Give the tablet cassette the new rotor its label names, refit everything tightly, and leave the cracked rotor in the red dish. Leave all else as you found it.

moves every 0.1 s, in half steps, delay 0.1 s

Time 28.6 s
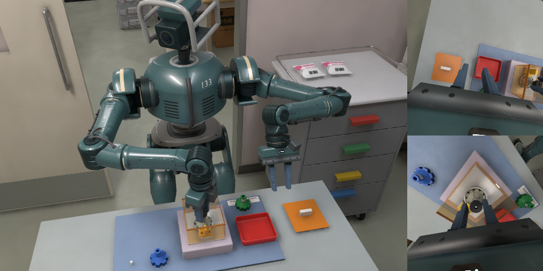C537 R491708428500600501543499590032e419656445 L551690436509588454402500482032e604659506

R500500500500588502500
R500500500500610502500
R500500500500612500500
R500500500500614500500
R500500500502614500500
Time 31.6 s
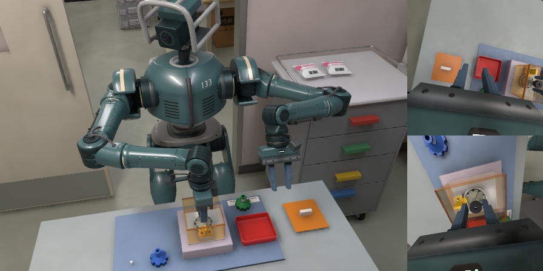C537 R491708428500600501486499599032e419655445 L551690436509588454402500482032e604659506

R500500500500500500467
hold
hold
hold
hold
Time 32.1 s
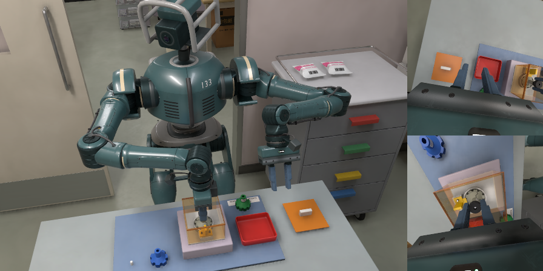C537 R491708429500600501488499599024e419655445 L551690436509588454402500482032e604659506

hold
R500500498498454500500
R500500498498408500500
R500500498498386498500
R500500500498386498500
R500500500498386498500
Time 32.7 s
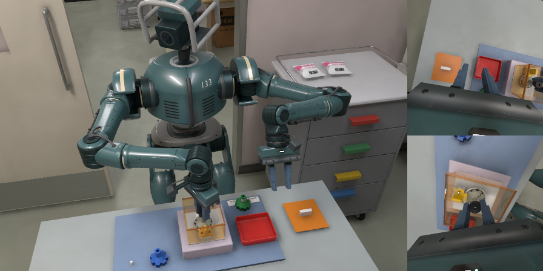C537 R491708428500600501433499574024e419655445 L551690436509588454402500482032e604659506

R500500500498386500500
R500500500498386498500
R500500500498386498500
R498500500498386498500
R498500500498384498500
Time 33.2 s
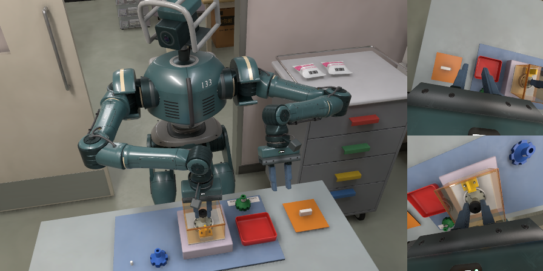C537 R491708428499600501402500482024e419656445 L552690436509588454402500482032e604659506

R498500500500384498500
R498500500500386498500
R498500500500386498500
R498500500500386498500
R496500500500386498500
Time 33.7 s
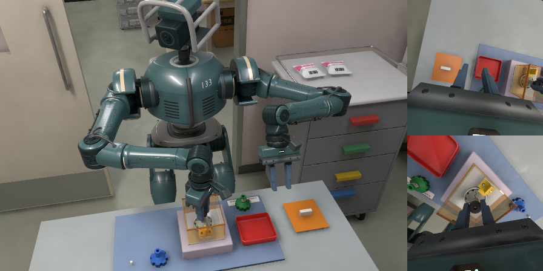C537 R492708428500600500464500407024e419656445 L552690436509588454402500482032e604659506

R496500500500386498500
R496500498500386500500
R496500498500386500500
R496500498498386500500
R496500498498386500500
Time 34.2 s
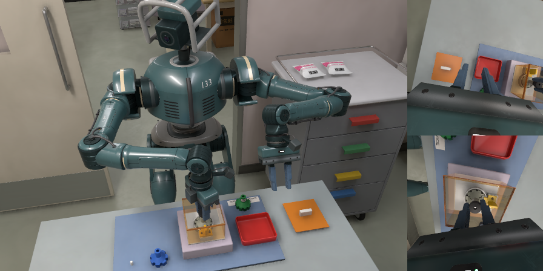C537 R492708429500600501561501421024e419656445 L552690436509588454402500482032e604659506

R496500498498386500500
R498500496498386500500
R498500496498386498500
R498500496498386498500
R498500496498386498500
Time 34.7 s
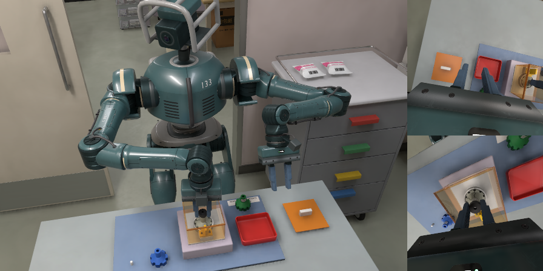C537 R491708429500600501599500511024e419656445 L551690436509588454402500482032e604659506

R498500496498386498500
R498500496498386498500
R500500496498394498510
R500500498498432498509
R500500500500472498500
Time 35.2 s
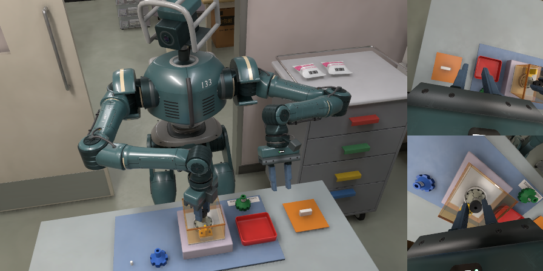C537 R491708428500600500548500588034e419656445 L551690436509588454402500482032e604659506

hold
R500500500500508500500
R500500500500546500500
R500498500500588500500
R500498500502610500500
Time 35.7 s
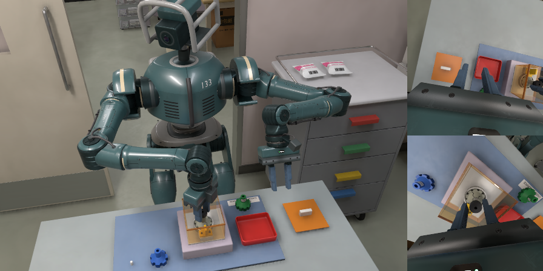C537 R491708428500600500561500580033e418657445 L551690436509588454402500482032e604659506

R500500500502614500500
R500502500502614502500
R500500500500614502500e500492500 Le500498500
R500500500500614500500
R500500500500614500500
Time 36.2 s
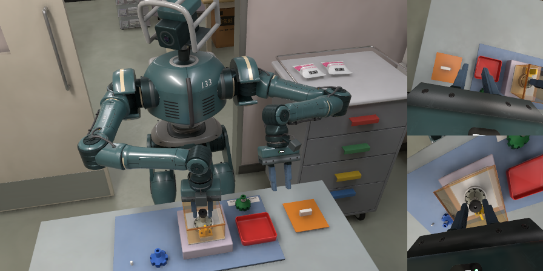C537 R491707428500600500600500490033e419656445 L551690436509588454402500482032e604659506

R500500500502614500500
R500500500502614500500
R500500500502614500500
R500500500500614500500
R500500500500614502500
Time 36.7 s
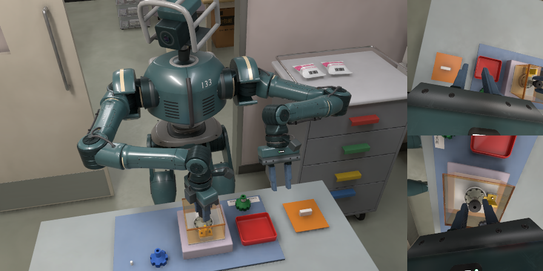C537 R491707428500600501544501410033e418656445 L551690436509588454402500482032e605659506

R500500500500614502500
R500500500502614500500
R500500500500614500500
R500500500500614500500
R500500500500614500500e502490500
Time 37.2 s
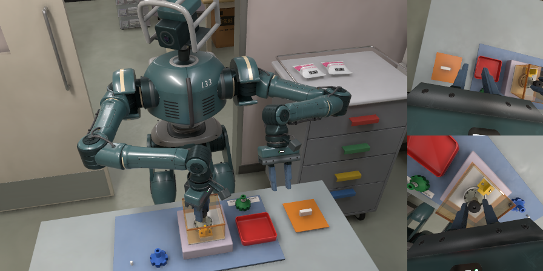C537 R491707428500600500446500416033e418656445 L551690436509588454402500482032e605659506

R500500500502616500500
R500500500502614500500
R500500500502614500500
R500500500500614502500
R500500500502614502500
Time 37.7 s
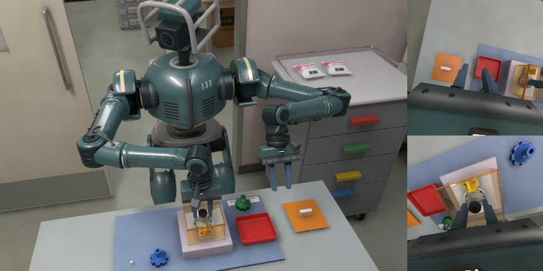C537 R491707428500600501400500502033e418655445 L551690436509588454402500482032e604660506

R500500500502614500500
R500500500500614500500
R500500500500616502500
R500500500502614502500
R500500500502606500500
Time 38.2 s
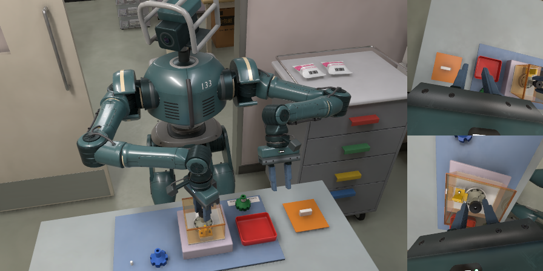C537 R491707428500600500450500586033e418654445 L551690436509588454402500482032e604660506

R500500500500570500500
hold
hold
R500500500500500500467
hold
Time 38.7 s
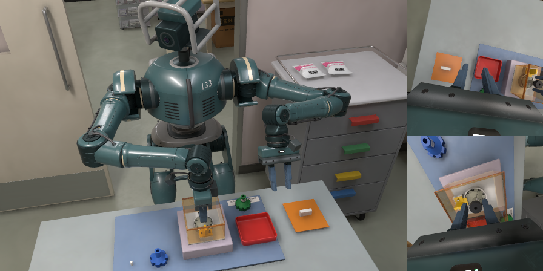C537 R491707428500600500488500599033e418654445 L551690436509588454402500482032e604660506

hold
hold
R500500498500492500500
R500500498500458500500
R500500498500420500500
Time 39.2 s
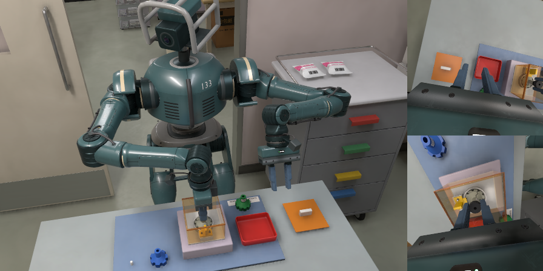C537 R491707429500600501484499599024e418654445 L551690436509588454402500482032e604660506

R500500498498400498500
R500500500498396498500
R500500500498396500500
R500500500498396500500
R500500500498396498500
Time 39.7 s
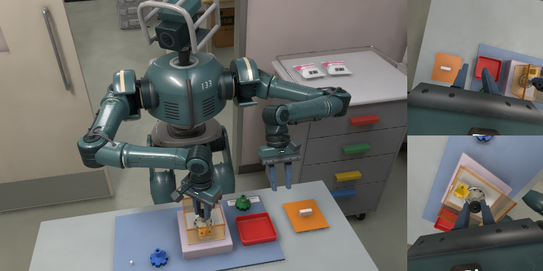C537 R491707428500600501413499550024e419655445 L551690436509588454402500482032e604660506

R500500500500396498500
R500500500500396498500
R498500500498396498500
R498498500500394498500
R498496500500396498500
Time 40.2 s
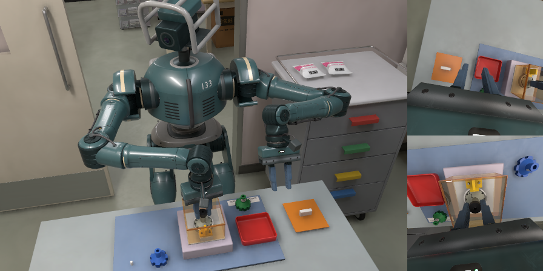C537 R491707428500600500408500460024e419655445 L552690436509588454402500482032e604660506

R498496500500396498500
R498494500500396498500
R498492500500396498500
R496490500500402498500
R498494500500438500500
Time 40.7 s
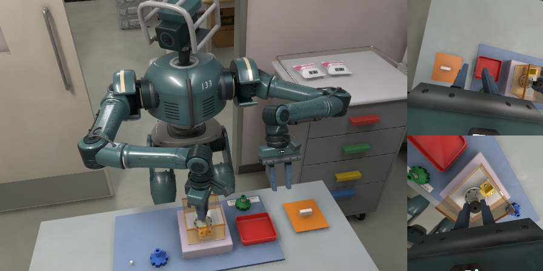C537 R491706428500600500477501403024e419656445 L551690436509588454402500482032e604660506

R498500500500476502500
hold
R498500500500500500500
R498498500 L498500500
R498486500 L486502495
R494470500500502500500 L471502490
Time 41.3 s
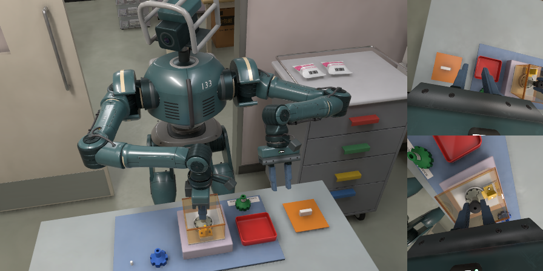C537 R491706428500600501496501400024e419656445 L551690436509588454402500482032e604660506

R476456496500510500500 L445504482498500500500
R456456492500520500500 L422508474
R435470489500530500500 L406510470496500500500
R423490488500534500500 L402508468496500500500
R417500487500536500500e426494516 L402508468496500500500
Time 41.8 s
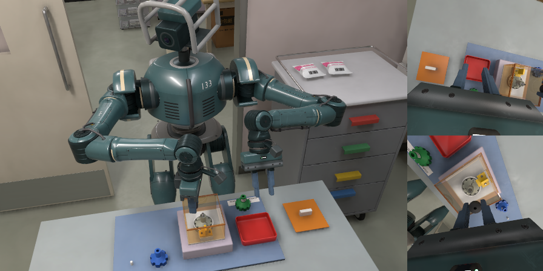C537 R483697427500600500483500401025e411651446 L536692431509588453402500482032e595661492

R417500487502538500500 L400510468496500500500
R417500485502538502500 L400512468
R415500485500538502500 L402514470496500500500
R415500487500536500500 L404516474
R415502487500536500500 L411520481
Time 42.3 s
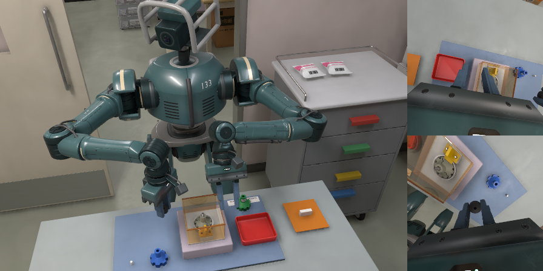C537 R462697423500600500452500413024e393651451 L510694422510586450402500482032e574662475

R417512487500538500500 L433518487
R419526487500536502500 L459512491
R433554489500530502500 L480506496
R449582490500524500500
R470600494500514500500
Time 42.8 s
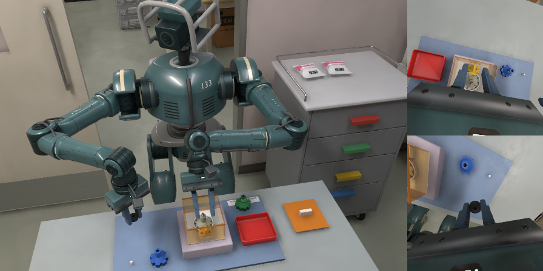C537 R441703420500600500427500432024e378654459 L495698419510586449402500482032e561663469

R488604499
R500594500
R502578500e504522498
R500552500
R500528500
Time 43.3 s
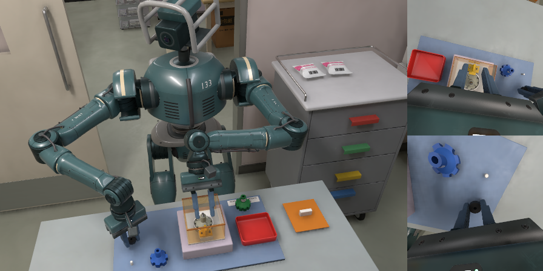C537 R437727420500600500423500437024e376664461 L495698419510586449402500482032e561663469

R500512500
hold
hold
R502504500500500500517 L500516496500500500490
R502500500 L498532494
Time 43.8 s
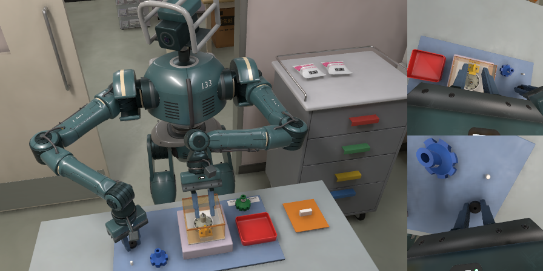C537 R437730420500600500423500437024e376665461 L495698419510586449402500482032e561663469

L499546492
R498498498 L498552494
R498488498 L500546498
R500472500 L500532500500500500478
R504446500498502498500 L500516500
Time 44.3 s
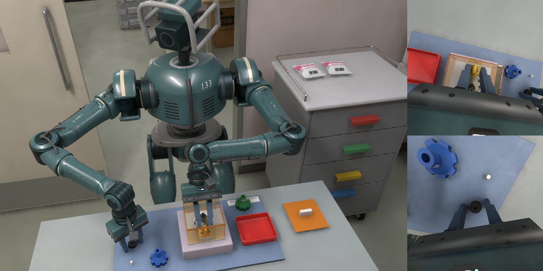C537 R437730420500600500423500437041e376664461 L495709417510586449402500482022e561668469

R506426500494506496500
R512414497487510491500
R518414497481514486500
R522416498479518486500
R522422498479518486500
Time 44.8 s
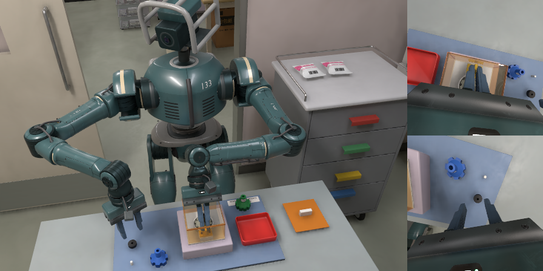C537 R439711419506599491419500442041e373658463 L495711417510586449402500482005e561669469

R518442497485514489500
R510464497491508491500
R504482498494504496500
hold
hold
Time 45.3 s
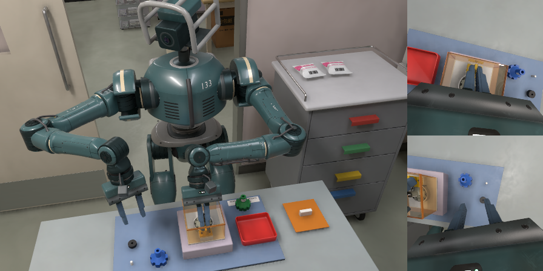C537 R443698419513597478413500451041e371655465 L495711417510586449402500482005e561669469

hold
L500486500
R504500500 L500466500
R514498503498500500500 L500436502
R530496506494502498500 L504418504
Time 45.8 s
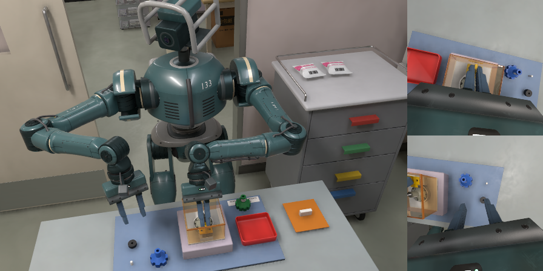C537 R444698419513597478413500451041e371655465 L495706417510586449402500482005e561668469

R557494511490504495500 L532424505
R581490517487506493500e539492469 L566446501e557470521
R599488520483506491500e551488462 L596472498e581482535
R603488522481508490500 L606490499
R603494522483508491500 L610506499
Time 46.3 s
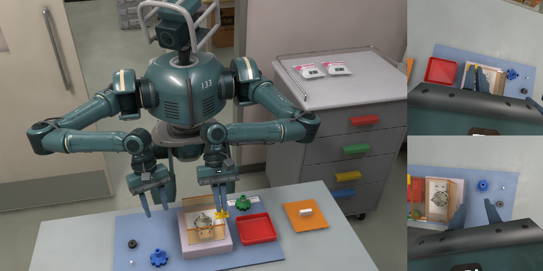C537 R462696423517592466411500455041e379653459 L510692418509586449402500482005e570660473

R603498520487506493500 L611514497
R599506520490504495500 L611524497
R589514517492502497500 L607532497
R565516511 L602542498
R544514508 L600546498
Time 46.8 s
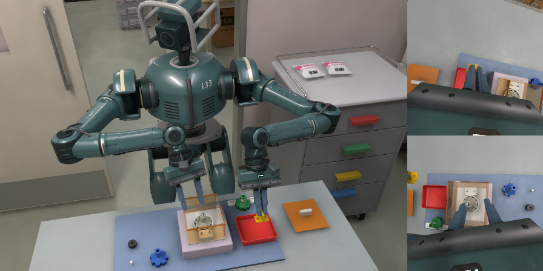C537 R487697428519588456409499459041e400654449 L538697418509586449402500482005e591663488

R520508504500500498500 L598550498
L598552498
L598552498
L599550496
L597550496e528502554
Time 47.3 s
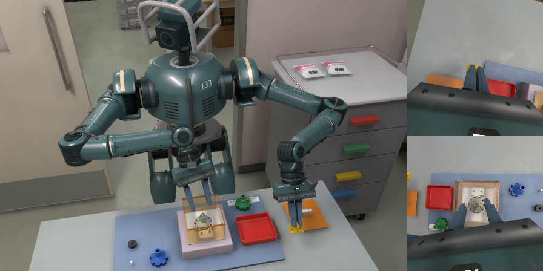C537 R491698428520587456409500459041e405655447 L564711418509586450402500482005e603668505

R500500500 L591546497
L570536500
L546524500
L522510500
hold
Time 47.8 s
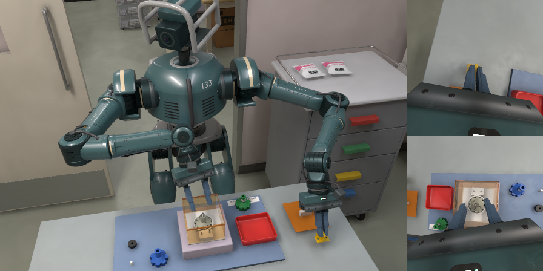C537 R491698428520587456409500459041e405655447 L583720418509586450402500482005e607669514

L500500500
hold
R500502500500500500490
R502516500
R504532500
R504548500e504516498
